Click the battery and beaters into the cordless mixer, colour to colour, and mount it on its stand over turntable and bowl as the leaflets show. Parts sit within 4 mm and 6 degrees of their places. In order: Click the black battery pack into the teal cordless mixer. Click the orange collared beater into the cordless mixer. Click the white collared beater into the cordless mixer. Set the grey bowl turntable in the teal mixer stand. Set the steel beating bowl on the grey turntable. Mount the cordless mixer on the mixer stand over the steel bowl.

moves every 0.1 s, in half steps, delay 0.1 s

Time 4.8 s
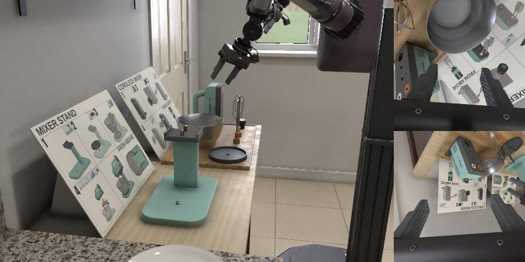C519 R566543714447566448553478418084e680502730 L520576611448583521420461455058e550489527

R442516413482480525500 L495500545489526522500
R437520415480480524500 L496498554488526521500
R430526421480480524500 L496496569488524521500
R426536430480480522500 L494492586486524518500e484486601
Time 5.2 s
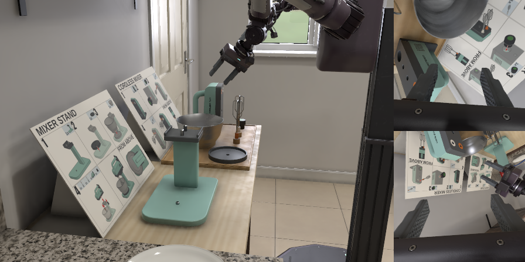C519 R552547695446547430569478431084e672510737 L518577622439575524421444475058e546488540

R427550446484480519500 L499490596487520512500e493486607
R431564458488482519500 L508488600487514506500e500492605
R438576465490482520500 L520488598489508496500e507494602
R445582470493480519500 L531488591490504487500e517490593
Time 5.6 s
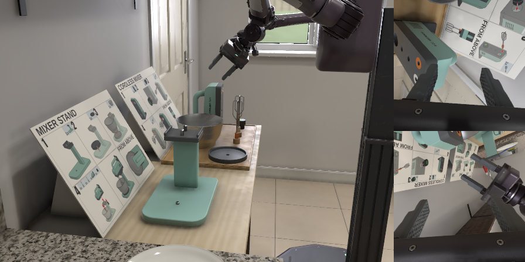C519 R536560684452530418582482446084e652523743 L518575644437574525423437492058e544485563

R453588473493478517500 L542494574492500477500e518496576
R458592475494478515500 L550500558493496469500
R465594475497478514500 L553508536494494466500
R472598474497478514500 L551518513494494466500
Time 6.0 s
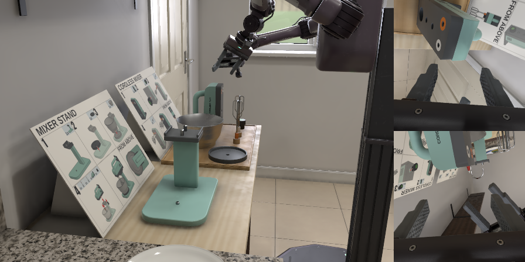C519 R525580679464520409592491462084e631537742 L527574661453586519412453495058e547484580

R477598476497476512500 L548528497494494466500
R482596480501476509500 L546540488492492465500
R486576486504482506500 L541558482492492465500
R490554492505488504500 L538576479490492466500e484550513
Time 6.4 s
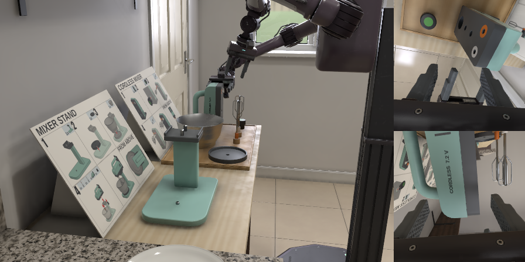C519 R520603675481516403598499481084e605546731 L539584660480597511402481491058e544493582

R497528497 L533588481488492472500e489554523
L529590486487494478500e493560529
L523574490491494484500e496554526
L514552491494496489500e499538519
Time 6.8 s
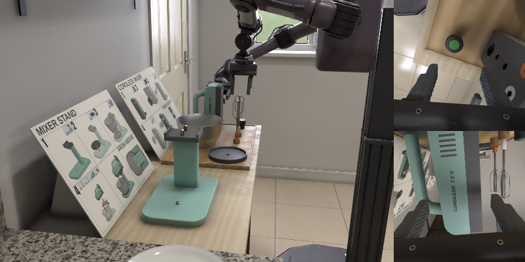C519 R519607675483517403599500483084e602547728 L544602657497600502401497487058e542502586

L506526491
hold
hold
hold
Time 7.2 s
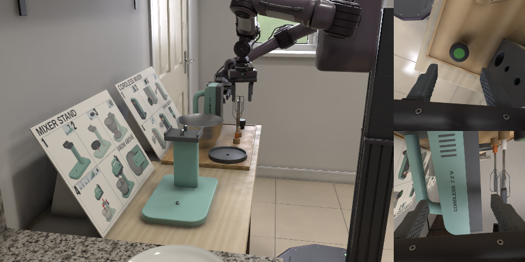C519 R519607675483517403599500483084e602547728 L545607656500600500401500486058e542507588

hold
hold
R503498497
R504496495 L503498497
hold
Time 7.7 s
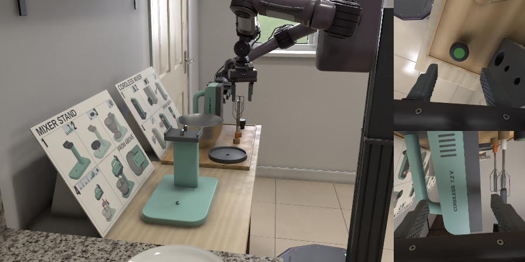C519 R519607675483517403599500483084e602547728 L545607656500600500401500486058e542507588

hold
L501498496
hold
L501510496
L501530498500498500500
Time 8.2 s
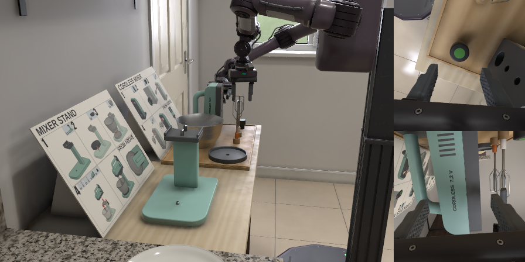C519 R519607674483517403599500483084e602547729 L545607656500600500401500486058e542507588

L500554500
L500574500
L503578499500500500500
L501566496e508540518
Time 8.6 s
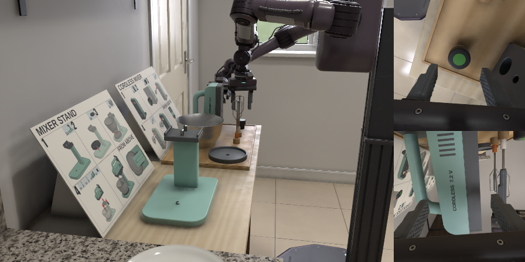C519 R519607674483517403599500483084e602547729 L545620657500600500401500485058e542517592

L501548496e505528515
L501532496e505520510
L503518497
L503508497
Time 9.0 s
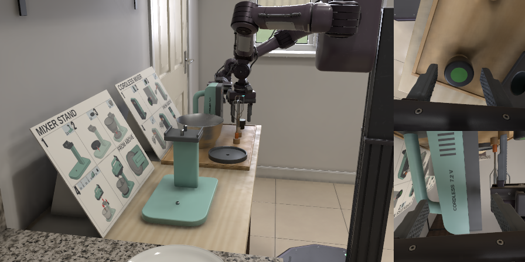C519 R519606674483517403599500483084e602547729 L545630657500600500401500485058e543521593

L501500498
hold
L501498498500500500460
L501498496500500500460
L501498496500500500460
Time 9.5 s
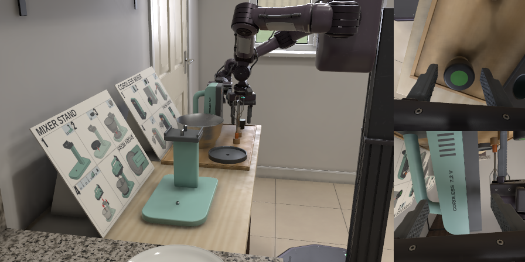C519 R519607674483517403599500483084e602547729 L545631657500600500401500485058e543521594

hold
L503498499500500500460
L503498499500500500490
L501498496500500500490
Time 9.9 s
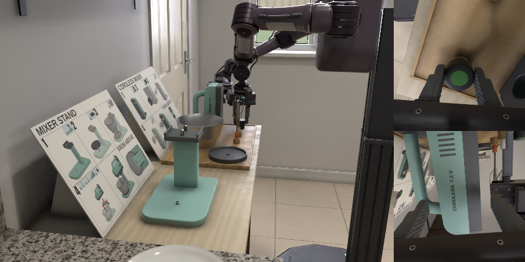C519 R519607674483517403599500483084e602547729 L545631657500600500401500485039e543521594

L501498496500500500490
hold
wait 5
L501474498
R503500493 L501446498
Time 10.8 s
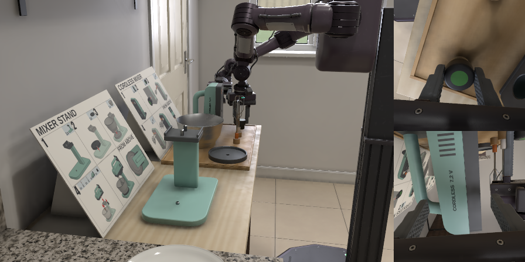C519 R519607674483517403599500483084e602547729 L545631657500600500401500485039e543521594

R499504476 L502424494
R494508455 L506410490
R489512434502498501500 L506402485501500498500e497438475
R488514420 L507402481500502496500
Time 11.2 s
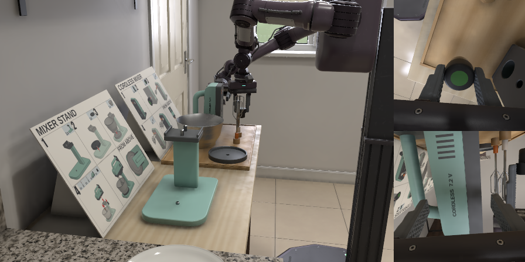C519 R518608670483517403599500483084e602548727 L545616656500600500401500485039e541513590

R489512425 L509406478
R493508441 L511412478499502497500
R495506457 L509430482499502497500e507452481
R496504471 L507452488e513452490
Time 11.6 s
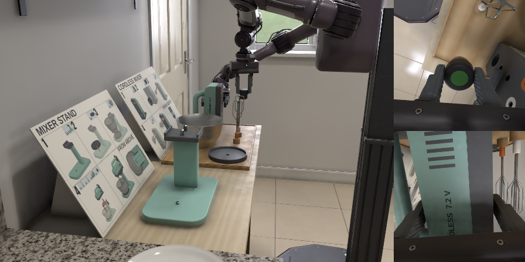C519 R516611654484518403599500484084e598553722 L547595652502600500401502486039e541500582

R500500485 L505476493499500497500e508474497
hold
R501498498
R501500496500500500460 L501500496
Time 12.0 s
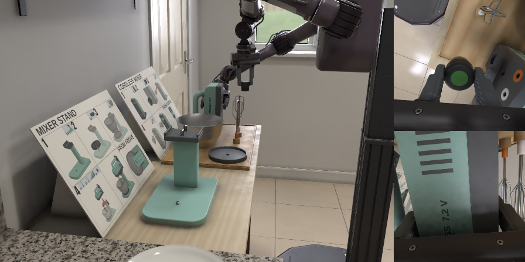C519 R515611651484518403599500484084e597554721 L548589651504600499401504487039e543494581

R501498496500500500460
R503498497500500500460
hold
R503498497500500500460
